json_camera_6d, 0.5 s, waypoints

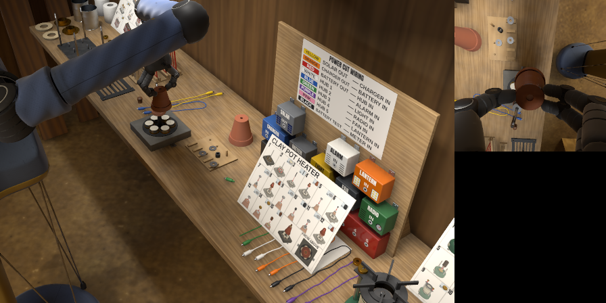R -267 -239 2118, -1 78 63, -82 35 -45, 43, tips 0 -35 160, 15 31 160, -15 30 160. Base. Camera 1439, 1 -78 -63
{"arm": {"position": [-0.267, -0.239, 2.118], "rotation": [0.566, 0.524, -0.636, -0.825, 0.349, -0.445], "gripper": 0.043, "thumb": [0.000, -0.035, 0.160], "index": [0.015, 0.031, 0.160], "middle": [-0.015, 0.030, 0.160]}, "base": [0.000, 0.000, 0.000]}

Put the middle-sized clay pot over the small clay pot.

{"arm": {"position": [-0.286, -0.342, 2.138], "rotation": [0.566, 0.525, -0.636, -0.824, 0.338, -0.454], "gripper": 0.028, "thumb": [0.000, -0.023, 0.155], "index": [0.015, 0.020, 0.156], "middle": [-0.015, 0.021, 0.156]}, "base": [0.000, 0.000, 0.000]}
